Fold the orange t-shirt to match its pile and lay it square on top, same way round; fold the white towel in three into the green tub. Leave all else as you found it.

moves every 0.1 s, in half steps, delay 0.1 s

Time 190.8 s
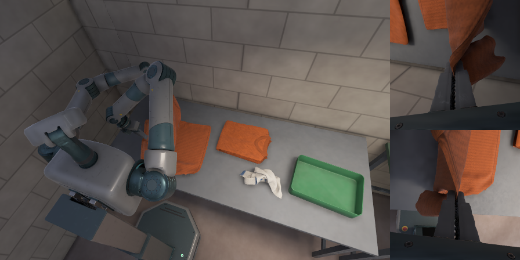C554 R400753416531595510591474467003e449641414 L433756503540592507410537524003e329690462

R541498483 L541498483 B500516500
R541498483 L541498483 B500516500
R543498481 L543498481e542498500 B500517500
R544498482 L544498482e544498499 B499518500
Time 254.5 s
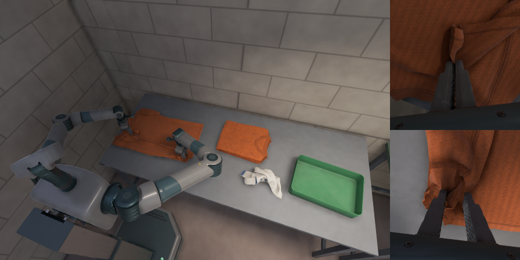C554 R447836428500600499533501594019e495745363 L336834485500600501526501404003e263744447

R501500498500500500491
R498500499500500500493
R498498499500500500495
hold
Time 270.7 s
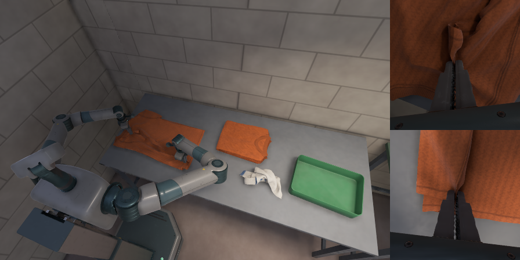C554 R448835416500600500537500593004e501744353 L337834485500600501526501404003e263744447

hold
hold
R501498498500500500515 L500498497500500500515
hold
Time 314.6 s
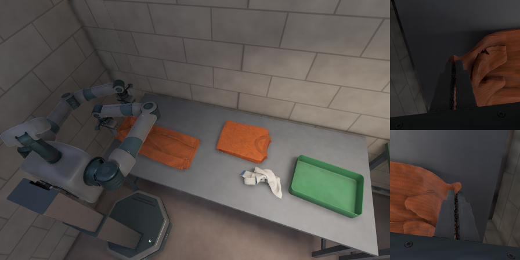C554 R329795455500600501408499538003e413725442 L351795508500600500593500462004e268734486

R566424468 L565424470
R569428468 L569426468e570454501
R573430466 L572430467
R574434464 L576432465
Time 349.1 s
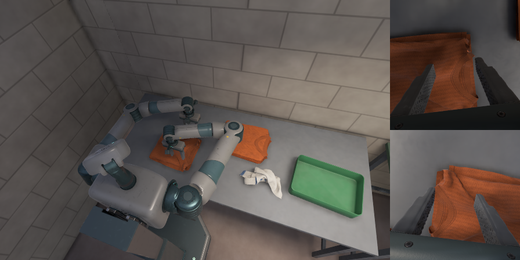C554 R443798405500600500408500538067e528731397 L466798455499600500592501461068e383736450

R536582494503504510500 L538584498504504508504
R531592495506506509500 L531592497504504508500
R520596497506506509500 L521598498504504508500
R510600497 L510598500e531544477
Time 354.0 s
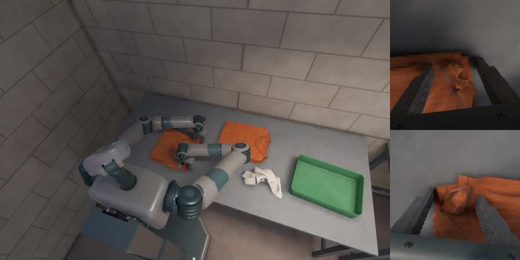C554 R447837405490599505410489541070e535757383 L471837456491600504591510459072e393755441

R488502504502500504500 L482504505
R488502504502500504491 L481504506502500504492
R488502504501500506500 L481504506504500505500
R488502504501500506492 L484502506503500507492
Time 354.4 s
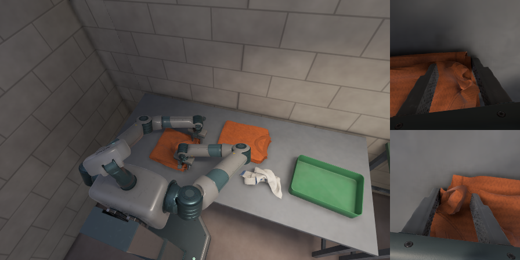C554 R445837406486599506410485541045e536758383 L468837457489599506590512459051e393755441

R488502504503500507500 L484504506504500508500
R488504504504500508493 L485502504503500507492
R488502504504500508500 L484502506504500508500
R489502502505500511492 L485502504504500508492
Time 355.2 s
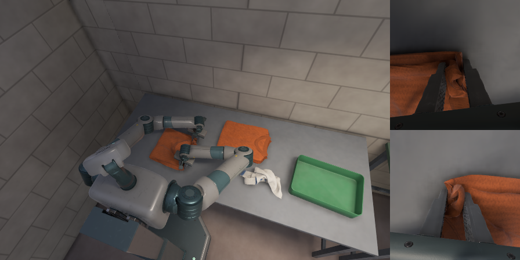C554 R443837407476597511412474540025e539760378 L466837458480598509589522460027e396753440

R488500504 L488500504
R488500504503500507493 L488500504502500504492
R487500505 L487500505
R488500504500500503493 L485502504500500500494
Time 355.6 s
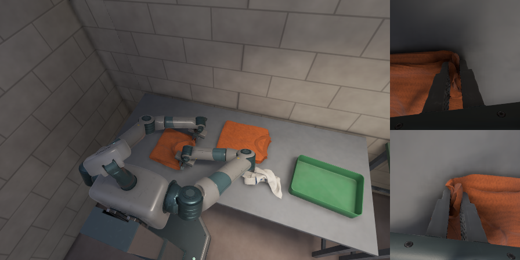C554 R441837408472595513414469540016e540761376 L464837459477597510588525460015e397753440

hold
R493504500500500500495 L492502501500500500495
hold
hold
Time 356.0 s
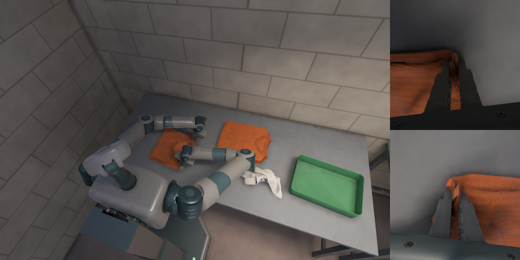C554 R440836408471595513414468539011e540761376 L463836459477597510588525460012e396753441

R498504499
R498504499500500500496 L494504501500500500495
hold
R498506499
hold
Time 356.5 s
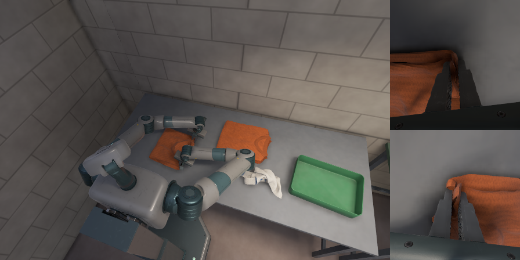C554 R440836408471595514414468539010e540761376 L463836459477597510588525460011e396753441

L496504499501500498496
hold
hold
hold
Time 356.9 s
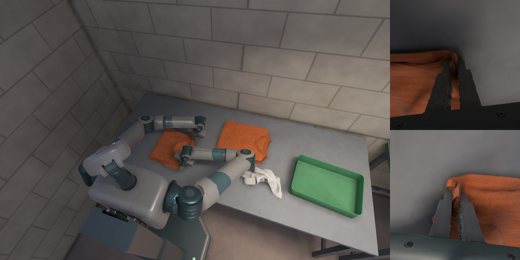C554 R440836408471595514414467539010e540761376 L463836459477597510588525460011e396753441

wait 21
R498498499497500498500 L497498500499500502500
R498490499495498497500 L497490500
R498476499492498497500 L497476500498500503500
R497464500492498497492 L494464501498498503500
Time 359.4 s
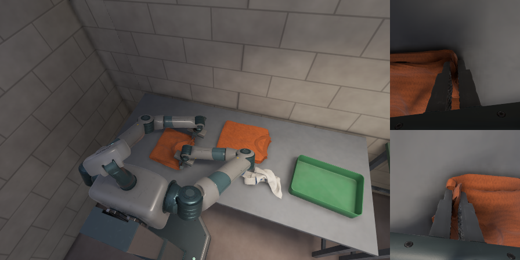C554 R440835409472595511413469540010e540760377 L463835459476597510588526460009e396752441

R495448504 L494450501499498502497
R492436504497498498500 L493438503499500502497
R485430507498500496500 L487430505500500500497
R480430508 L481428509500500500497
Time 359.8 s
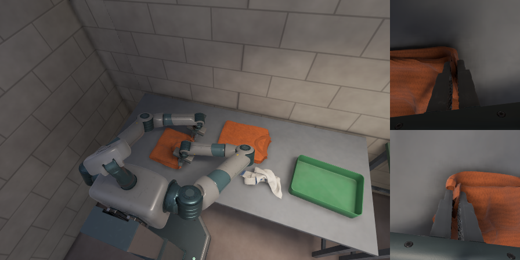C554 R440827409472596509413471540009e539755381 L463827460475597509588526460009e395748443

R473430510499500494500 L476428510500500500497
R472432512499500494500 L472430512500500500497
R470438511 L469436513500500500497e473462520
R470446511498500496500 L470444511500500500497
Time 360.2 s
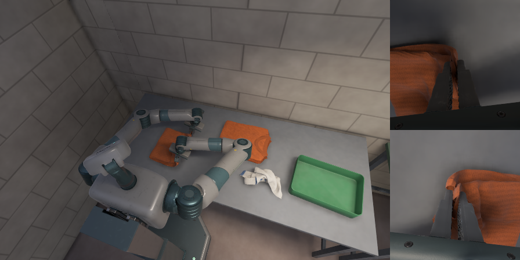C554 R436817411475596509412473540009e535749387 L459817462476597509588526460009e391743446

R474456509 L473454510500500500497
R479468505 L480466508499500502497
R488478504 L487478505499500502497
L493488503499500502497
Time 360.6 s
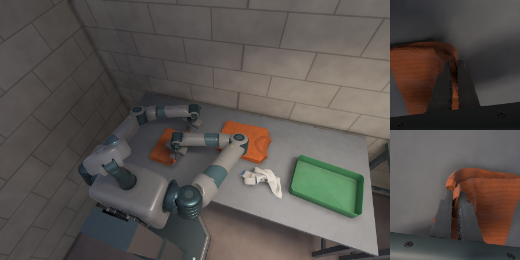C554 R432811413476597508412475540009e532745391 L456811464476597509588526460009e388739448

L496494499500500500497
R498498499 L498498499500500500497
L497498498502500501497
L498498499502500501497
L500498497502500501497
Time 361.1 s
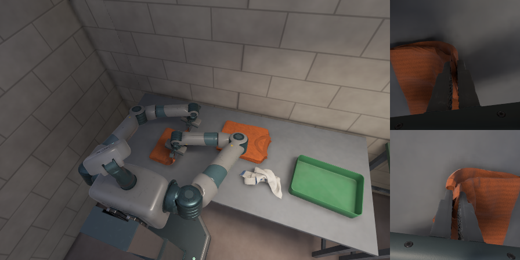C554 R432810413476597508412475540009e531745392 L455811464475596509588526460009e387739448

L500498497500500500497
L500498497500500500497
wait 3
R493492500500498497500 L493490500
R489482502 L488482504501498498500
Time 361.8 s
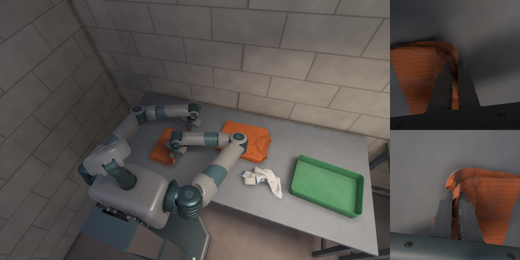C554 R432810413476597508412475540009e531745392 L455810464475596509588526460009e388739448

R478468507 L477466508500498497500
R470454511500498497500 L469454513499498494500
R462442515499496494500 L461440517499498494497e456450521
R456432521500496493500 L455432522499496494497e448436522
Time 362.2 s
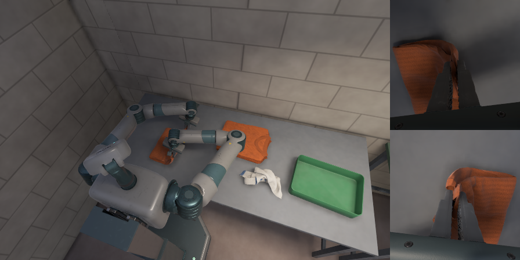C554 R429805414478597507411476539009e527741396 L452805465477597509589524461009e382736450

R454428524500496493500 L452426527499496494497
R453426525500496493500 L448424529497494493497
R454426527499496494500 L448426532497496493497
R453426528499496494500 L448426532497496493497
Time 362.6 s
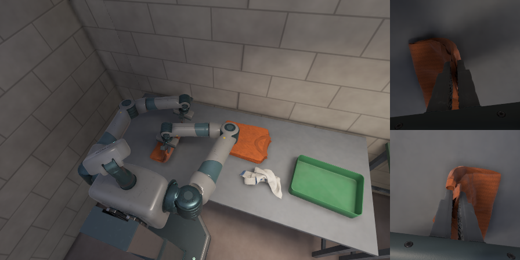C554 R421793419481598507409480537009e518732403 L443793471481598507590520463009e373727453

R455428529499496494500 L448428532499496494497e444456510
R455430529499494494500 L447428534499494494497e443436509
R458432529500494493500 L447430534499494494497e445438508
R459432530500492493500 L448432536499492494497
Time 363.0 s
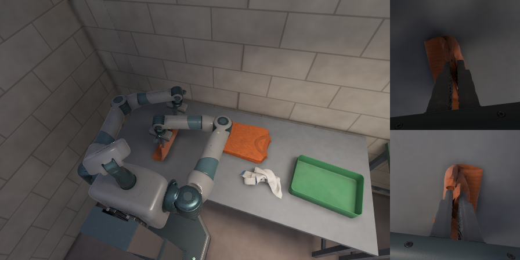C554 R415784423484599505408483535009e509724408 L436784475483598506592518465009e364719455

R460434533500492493500 L448432539497492493497
R460436536499492492500 L448434542497492493497
R461436538497492493500 L449436545497492493497
R462436540497492493500 L448438546497492493497
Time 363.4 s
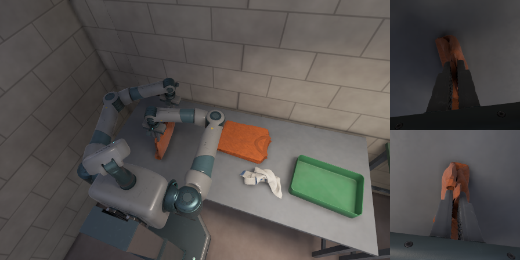C554 R409774429488599504406487532009e500716411 L428774482487599504594514468009e356713455

R464438541499492494500 L449438548500490493497
R466440542500492493500 L448438549500490493497
R466440545500490493500 L450440550500490493497e465468495
R468442546500490493500 L450440553500492493497
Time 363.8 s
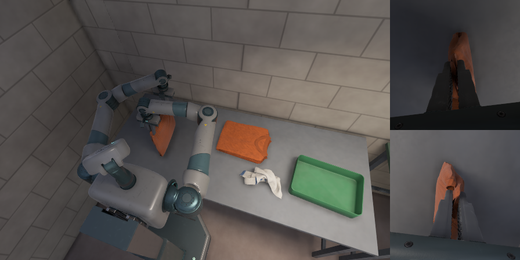C554 R403765436491600502404491528009e491709413 L420765490490600503596510473009e349709454

R472446544500492493500 L454446551499492494497
R477454540499494494500 L458452546499494494497
R481462531501494496500 L468462536499494494497
R487472522500496497500 L476472527500496497497
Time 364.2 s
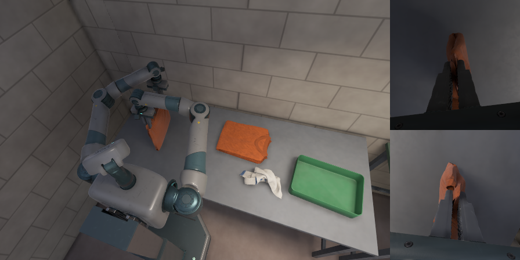C554 R399758443494600501403494524009e482704414 L414758498494600502597506476009e345705454

R492482511 L484482516501496498497
R497490505 L493488507501498498497
L497492500500500500497
L501496498500500500497
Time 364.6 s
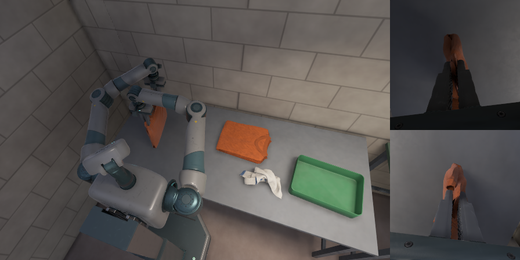C554 R398756445495600501403495523009e480702414 L411756500495600501597505477009e344704453

L502496497500500500497
hold
hold
hold
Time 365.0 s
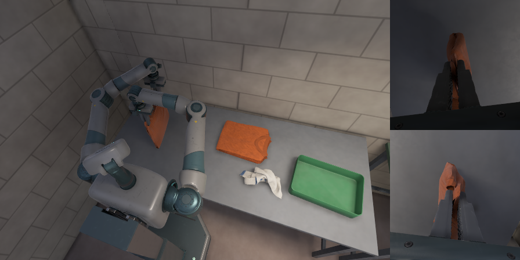C554 R398756445495600501403495523009e480702414 L412756500495600501597505477009e345704453

R503496495 L501498496500500500497
L503496495500500500497
L503496495500500500497
L503496495500500500497
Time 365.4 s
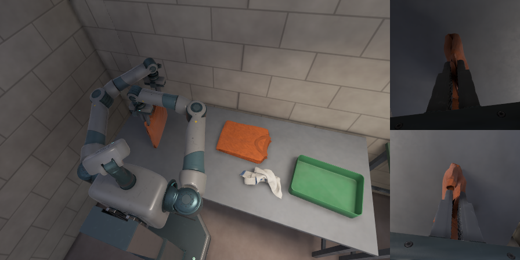C554 R398756445495600501403495523009e480702414 L412756500495600501597505477009e345704454

L502496497500498500497
L501498496500498500497
hold
L501498496502500501497
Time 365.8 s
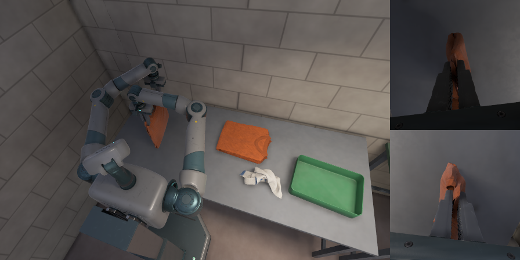C554 R398756445495600501403495523009e480702414 L412756500495600501597505477009e345704454

L502496497502500501497
L502496497500500500497
L502496497
hold
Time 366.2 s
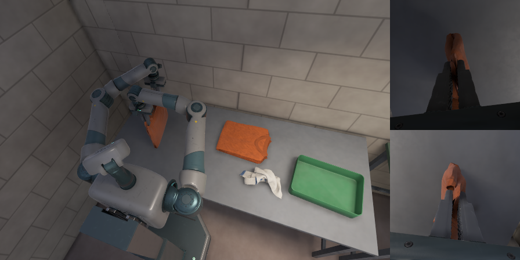C554 R398756445495600501403495523009e480702414 L412756500494600501597506477009e345704454

hold
hold
hold
hold
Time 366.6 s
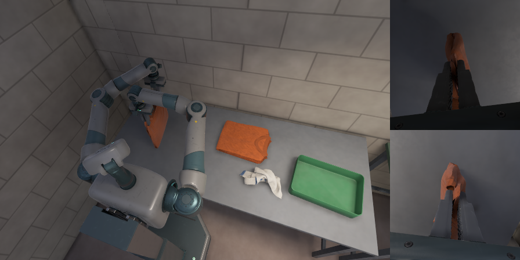C554 R398756445495600501403495523009e480702414 L412756500495600501597505477009e345704454

hold
hold
B502495499
B505487498
R505498496 B508477497
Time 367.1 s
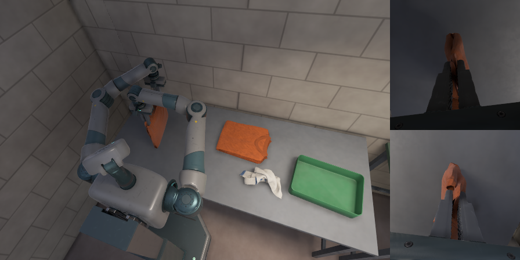C554 R400756445496600501403495523009e483702414 L413756500495600501597505477009e348704454

L511498498502500501497 B511467495
B515457493
B518449492
B520443491
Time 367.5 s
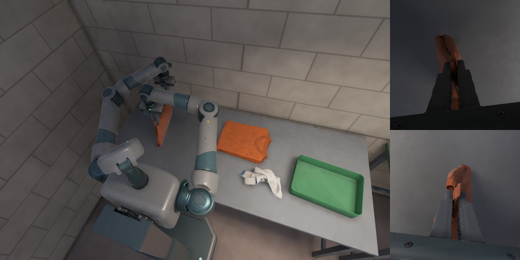C554 R424756445495600501403495525009e502702413 L439756500495600502597506475009e368704455

B522438490
L498496496 B523435490
B524433489
B524432489
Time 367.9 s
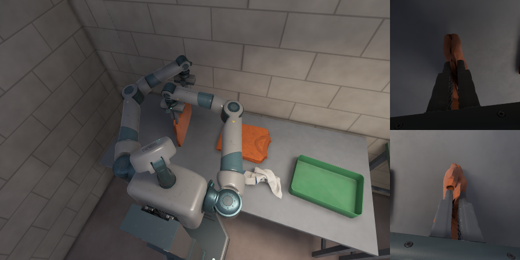C554 R452756444495600501404495528009e532702410 L468756499495600502596506473009e399704456

B524433489
B522436490
B521441490
B519447492
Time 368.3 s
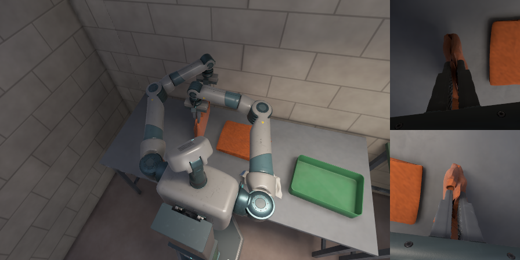C554 R484756443495600502405495531009e563702406 L502756497494600502595506470009e431704456

B516454493
B513463494
B510472495
B506482497
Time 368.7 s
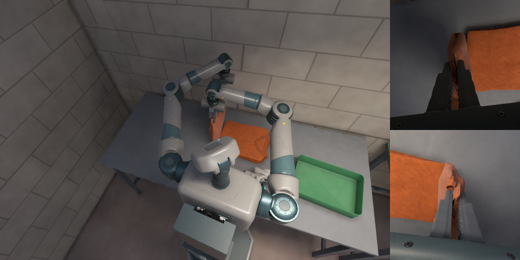C554 R505756441495600502406494532009e581702403 L524756495494600502595506468009e450704456

hold
L495498497
hold
hold
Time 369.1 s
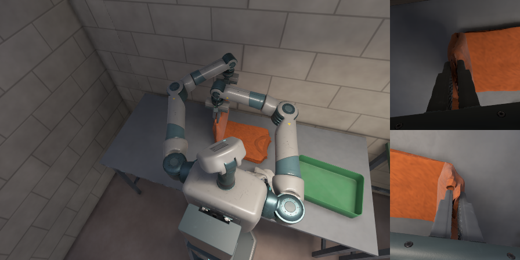C554 R504756441495600502406495532009e583702403 L523756495495600502595505468009e453704455

hold
hold
hold
hold
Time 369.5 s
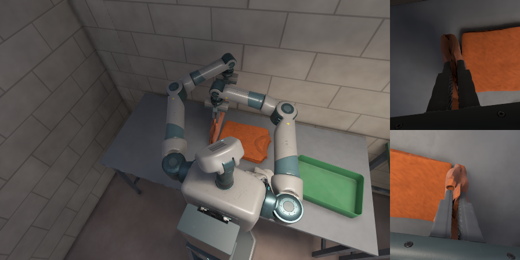C554 R506756441495600502406495533009e584702403 L525756495495600502595506468009e453704455

hold
hold
hold
hold
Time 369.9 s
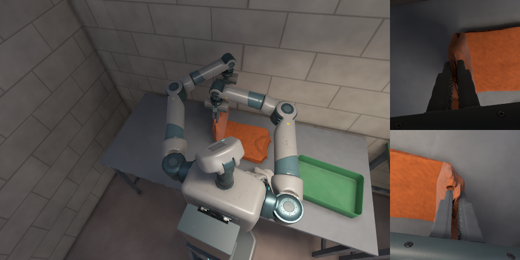C554 R505756441495600502406495532009e584702403 L524756495495600502595505468009e453704455

hold
hold
hold
hold
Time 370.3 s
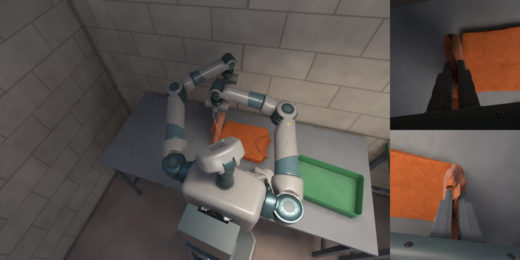C554 R505756441495600502406495533009e584702403 L524756495495600502595506468009e453704455

hold
hold
hold
hold
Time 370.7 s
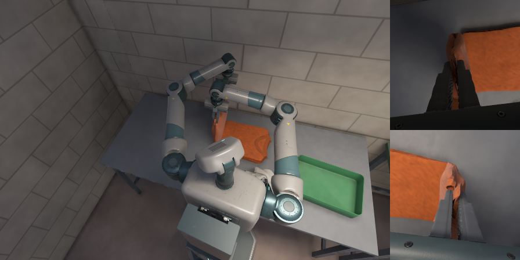C554 R505756441495600502406495532009e584702403 L524756495495600502595506468009e453704455

hold
R501502496 L502502497
R502508497 L506508495
R505518496 L512518494
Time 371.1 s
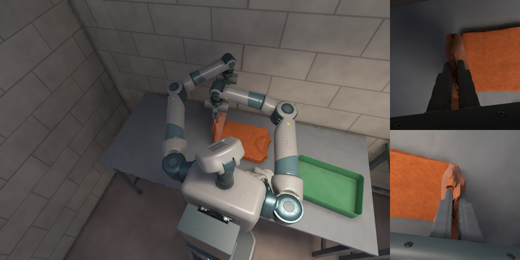C554 R505757441495600502406495532009e584703403 L524756495495600502595506468009e453704455

R510526497500500503500 L520528492502500501500
R513532495 L527534490500500503500
R520536492501500506500 L535538488502502504500
R531536487501500506500 L540538484501502506500
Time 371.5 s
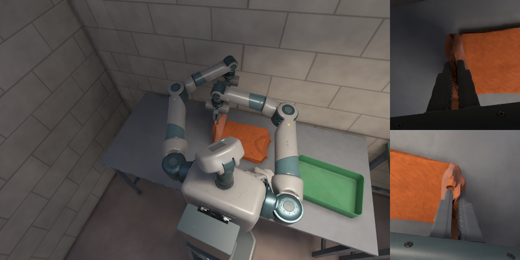C554 R507762441494600502406493533009e586706403 L528762494493600502594507468009e456707456

R540534484503500507500 L544536482504500505500
R545534481503500507500 L545534481503500507500
R548534480503500507500 L545534481503500507500
R547534479 L544534482503500507500
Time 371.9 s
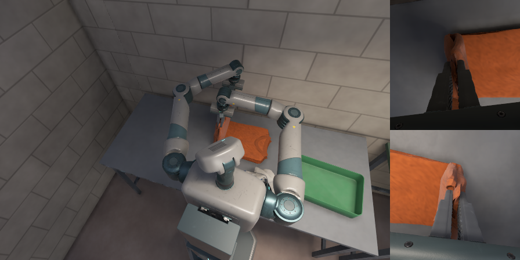C554 R514768439490599504406489532009e595711401 L535768491490599503594511467009e463709456

R545534481501500506500 L544534482
R545536481501500506500 L544534482504500505500
R544536482501500506500 L543536481504500505500
R544536482503500507500 L543536481504500505500
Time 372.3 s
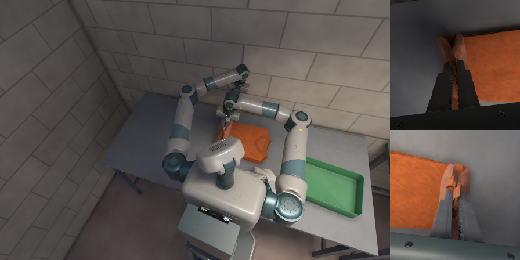C554 R520773437487599504406486533009e604716398 L541773489487599505594514468009e470712455

R545538481 L541538483504500505500
R545538481503500507500 L541538483501500506500e557512489
R543540481 L541538483503500507500e558514487
R543540481503500507500 L539538483
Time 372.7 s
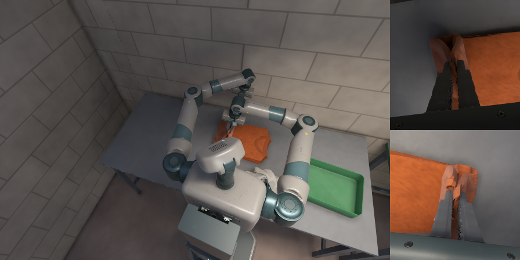C554 R526779434484599505407483532009e612721394 L547779487484599505593517468009e477714454

R543538481 L539536483504500505500
R537536482501500506500 L533534484502500504500
R533532484502500504500 L529532486502500504500
R526526487502500504500 L522526489502500504500
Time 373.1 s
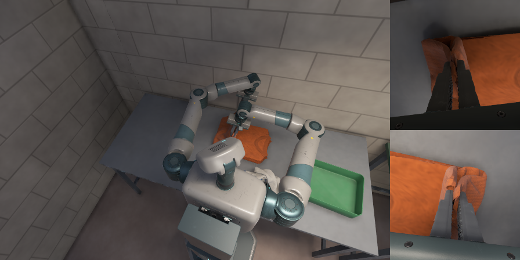C554 R532785432482598506407481532009e620726389 L552785485482598506593519468009e484717452

R519520491 L516520492
R512510494 L510510492
L505504496
hold
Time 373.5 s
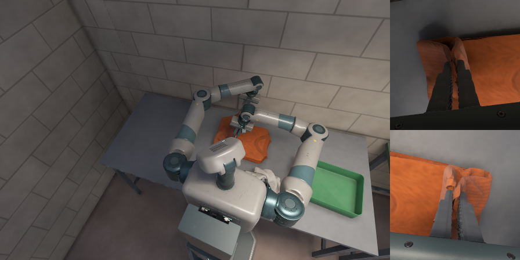C554 R535787431481598507408479532009e622728387 L555787484481598507592521468009e487719451

hold
L500498497
hold
hold
R500498497
L497498498
R498498499
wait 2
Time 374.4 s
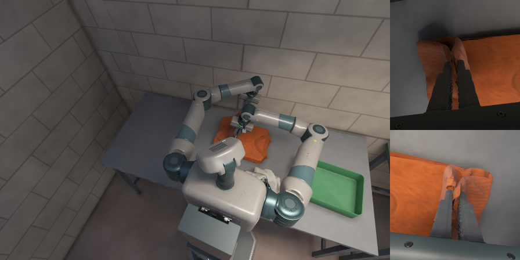C554 R535787431481598507408479532009e622728387 L555787484481598507592521468009e487719451

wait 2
R497498498 L498498499
L496498499 B500499500
R493498500 L493498500 B500497500
R490498500 L487498501 B501495500
R486498502 L487496501 B501493500
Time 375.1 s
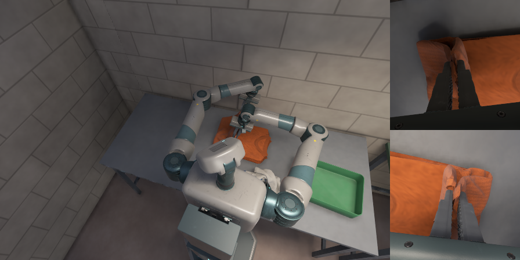C554 R535787431481598507408480532009e623728388 L554788485481598507593520468009e487719451

R482498502 L483498503 B501492500
R478498504 L479498505 B501491500
R473498503 L472498505 B501490500
R471498507 L468496507 B502488500
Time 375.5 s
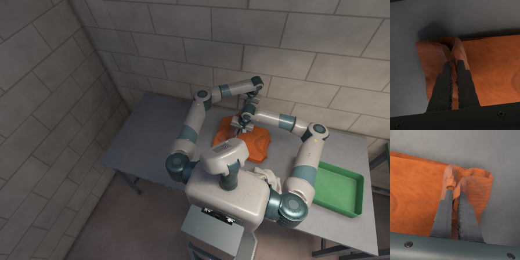C554 R535787431481598507408480532009e623728388 L555788484481598507592521468009e488719451

R467498509 L465498507 B502487500
R464498509 L465496507 B502486500
R464498509 L464498509 B501485499
R460498508 L460496508 B502484499
